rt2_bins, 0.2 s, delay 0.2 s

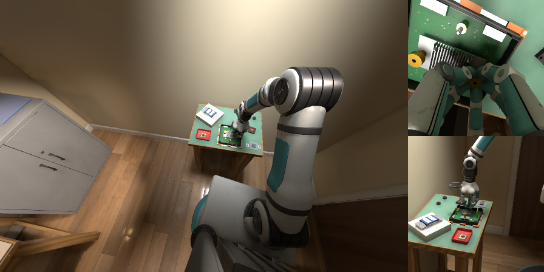R 538 146 51, 0 1 -100, -38 -93 -1, 12, tips 0 -15 146, 13 -5 147, 8 11 147, -9 12 146, -15 -5 146. Camera 7 209 834, 48 16 -86, 31 -95 0

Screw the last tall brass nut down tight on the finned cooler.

0 128 128 129 128 128 89 235 128 123 130 135 126 131 134 133 131 124 134 131 121 127 131
